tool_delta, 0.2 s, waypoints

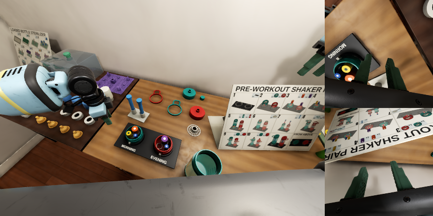R 538 220 349, 0 100 0, -100 0 6, 46. L -243 410 272, 0 100 0, -35 0 94, 29. Base. Camera 520, 0 77 63, 100 0 0

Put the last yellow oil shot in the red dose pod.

R532410492501500534500 L500500500500500499500 B501500500
